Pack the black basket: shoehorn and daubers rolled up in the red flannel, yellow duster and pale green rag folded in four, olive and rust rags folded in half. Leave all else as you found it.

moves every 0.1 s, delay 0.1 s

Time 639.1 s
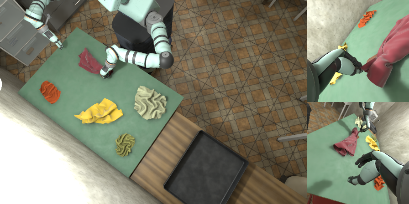C576 R346787413500600500567500426040t513513605i518566605m503566605e328771496 L423798362500600500571500571000t510463604i518463604m504463605e514748366

L517495489
L517495489
L515495490
L509497495
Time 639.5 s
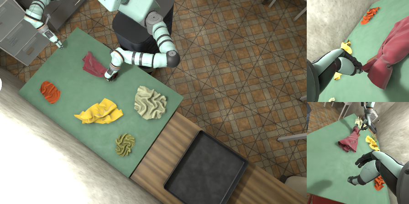C576 R346787413500600500567500426040t513513605i518566605m503566605e328771496 L430797357500600500571500571000t510463604i518463604m504463605e522748368

L503498499
hold
hold
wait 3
L508496496
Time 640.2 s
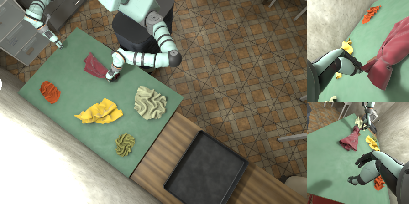C576 R346787413500600500567500426040t513513605i518566605m503566605e328771496 L431797357500600500570500571000t510463604i518463604m504463605e523748368

L515494490
L518493488
L518494488
L518494488
